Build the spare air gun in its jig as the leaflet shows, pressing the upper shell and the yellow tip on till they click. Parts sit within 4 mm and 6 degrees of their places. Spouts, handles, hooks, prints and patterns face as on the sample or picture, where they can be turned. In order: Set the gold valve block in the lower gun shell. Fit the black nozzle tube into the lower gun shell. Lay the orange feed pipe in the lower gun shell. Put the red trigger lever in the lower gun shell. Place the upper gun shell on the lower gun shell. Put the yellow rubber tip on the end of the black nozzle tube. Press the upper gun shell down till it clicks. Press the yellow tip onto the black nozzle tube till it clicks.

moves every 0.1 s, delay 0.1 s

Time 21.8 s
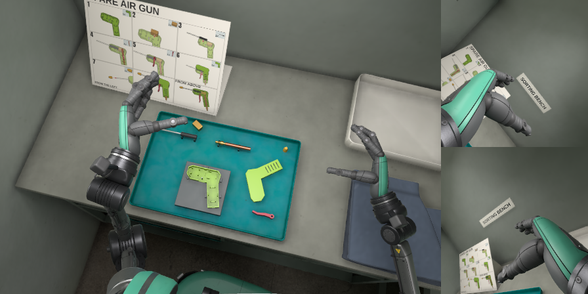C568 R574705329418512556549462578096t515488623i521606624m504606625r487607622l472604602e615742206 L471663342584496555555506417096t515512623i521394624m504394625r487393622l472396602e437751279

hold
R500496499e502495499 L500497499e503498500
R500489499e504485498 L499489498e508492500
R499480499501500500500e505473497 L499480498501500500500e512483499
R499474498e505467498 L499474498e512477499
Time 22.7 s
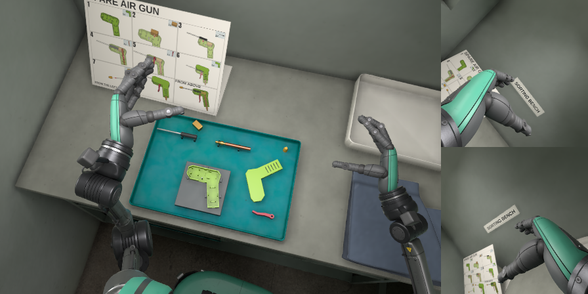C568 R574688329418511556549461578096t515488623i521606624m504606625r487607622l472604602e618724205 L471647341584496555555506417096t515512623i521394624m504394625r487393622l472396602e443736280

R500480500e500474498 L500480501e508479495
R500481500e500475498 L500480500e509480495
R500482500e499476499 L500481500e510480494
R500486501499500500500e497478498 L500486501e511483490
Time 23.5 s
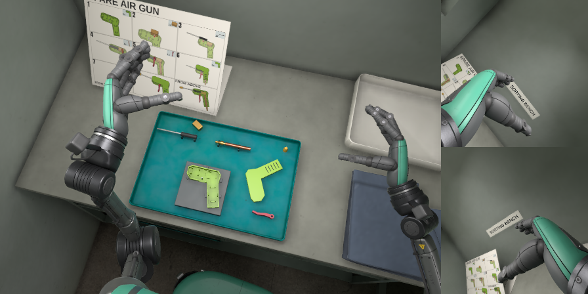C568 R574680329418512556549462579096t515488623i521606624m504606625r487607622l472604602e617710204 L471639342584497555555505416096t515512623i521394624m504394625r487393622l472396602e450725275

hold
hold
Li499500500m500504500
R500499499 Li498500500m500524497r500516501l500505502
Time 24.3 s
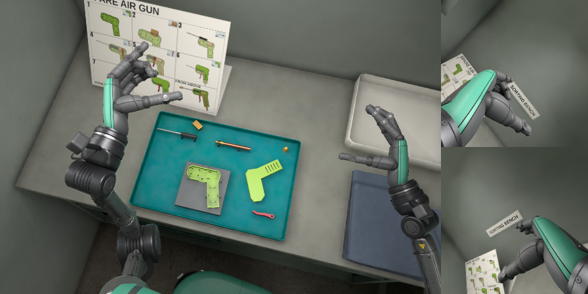C568 R574680329418512556549462579096t515488623i521606624m504606625r487607622l472604602e617710204 L471638342584497555555505416072t515512623i516395624m506454587r489456591l477452596e450725276

Lm501503491r501504478l501508466
Lm500501495l500500485
L500500500t500499500i500502500m500500496r500499496l500500494
L500504503499500501500t500493501i500507501
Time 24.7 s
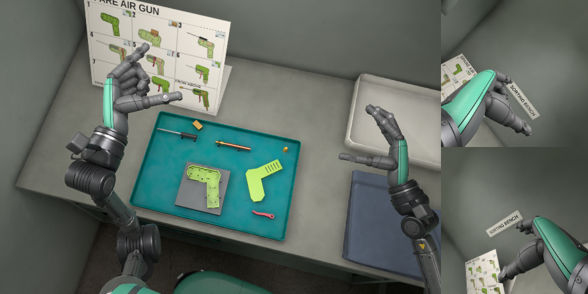C568 R574680329418512556549462579096t515488623i521606624m504606625r487607622l472604602e617710204 L471638342584496555555506417070t515512623i515397625m506456576r490460569l479461561e450725276

L500510507498499502500t500488501i500512500
L500520514496498504500t500485501i500508499r500500499
L500529520495498506500t500487500
L501537525493498507500t500487500i500506499
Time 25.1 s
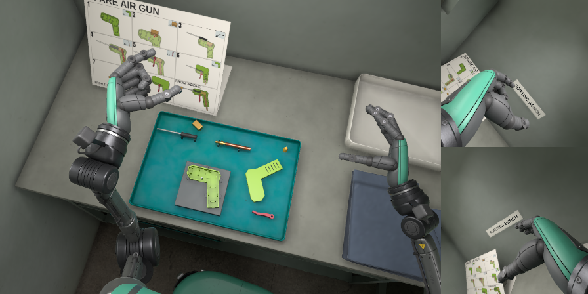C568 R574680329418512556549462578096t515488623i521606624m504606625r487607622l472604602e617710204 L471648349582505556556504417047t515495624i516410625m506456575r490460566l478461560e449727273

L501543527492497508500t500486500i500511500
L502547526491496509500t500487500i500514500
L503549524491496510500t500498500i500503500
L505550520491497510500t500489499i500511499m500500498r500500498l501500498
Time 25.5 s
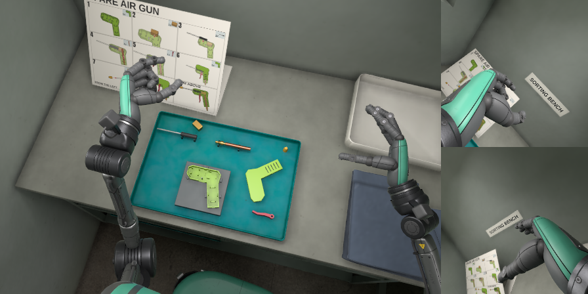C568 R574680329418512556549462579096t515488623i521606624m504606625r487607622l472604602e617710204 L472666358578521558559502420029t515483624i515422625m506456575r490460566l478461560e447731267

L505551516490497510500t499500500i500503500m500500499r499500500l501500500
L506552509490496511500t500498500i500504500e494507484
L506553503490496511500t501494499i501507499r499500500l500500501
L505553496490496511500t500501500i499500500m500500501r501500500
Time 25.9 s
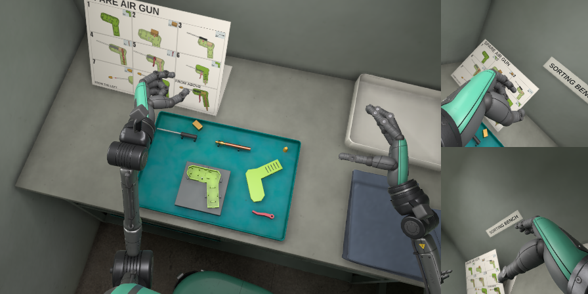C568 R574680329418512556549462579096t515488623i521606624m504606625r487607622l472604602e617710204 L474688363571540558563500422024t515480624i516427625m506456573r489460566l479461559e445734260

L505553491490496510500t500501500r501500500
L505552488490496510500i499496501e491507476
L503553489490496510500e487505479
L502553494490497511500e491503485
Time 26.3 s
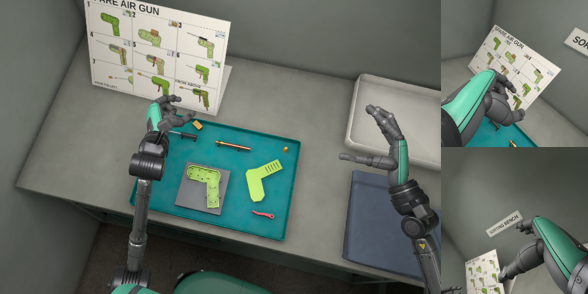C568 R574680329418512556549462579096t515488623i521606624m504606625r487607622l472604602e617710204 L475711358561558555568499426025t515481624i515425625m506457574r490460566l479461560e442737250

L503554501489497511500e499502491
L505554507489496511500e499499500
L505554510490496511500e498498505
L504553511490496511500e502499508
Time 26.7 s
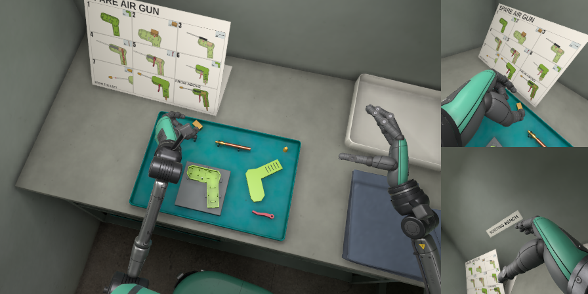C568 R574680329418512556549462578096t515488623i521606624m504606625r487607622l472604602e617710204 L476734360548574548571499430025t515481624i515425625m506457574r490460566l479461560e441738248

L504551512490497510500e508499511
L505545514491497509500e511498514
L505536517493497508500
L505524516496498505500
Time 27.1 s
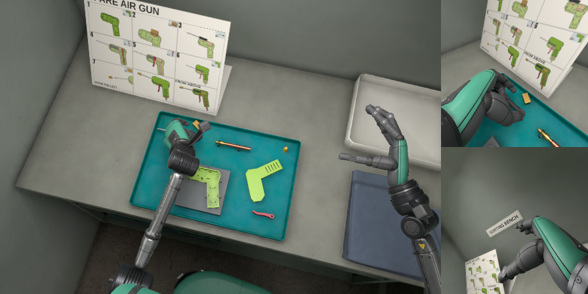C568 R574680329418512556549462578096t515488623i521606624m504606625r487607622l472604602e617710204 L478755367534586539575500434025t515481624i515425625m506457574r490460566l479461560e445737254

L504514513498499502500
L502506507499500501500
hold
hold
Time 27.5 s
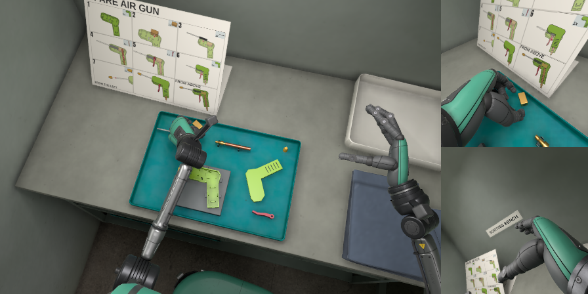C568 R574680329418512556549462578096t515488623i521606624m504606625r487607622l472604602e617710204 L478758369533587538575500434025t515481624i515425625m506457574r490460566l479461560e447736257

L500499500
hold
L500500501500499500500
L500501504
L501503508500498500500e502497507
L501508511500496500500e499494512
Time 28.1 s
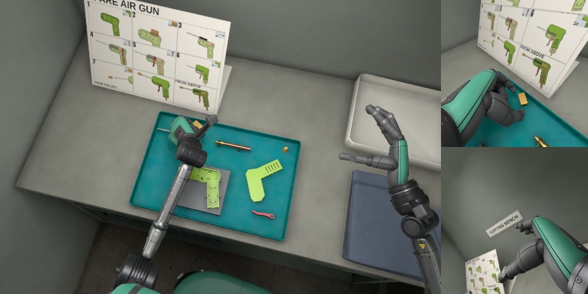C568 R574680329418512556549462578096t515488623i521606624m504606625r487607622l472604602e617710204 L478758370533587538575500434025t515481624i515425625m506457574r490460566l479461560e448735259

L500512511500495500500e497494512
L500514507e498497506
L500512502e499500501
L500508500
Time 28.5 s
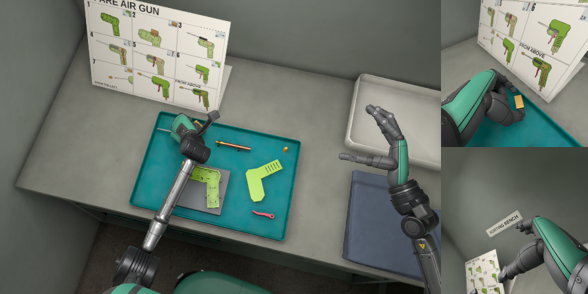C568 R574680330418512556549462579096t515488623i521606624m504606625r487607622l472604602e617710204 L479763374531587539579500438025t515481624i515425625m506457574r490460566l479461560e448734262

L500505499
L500502500
hold
hold
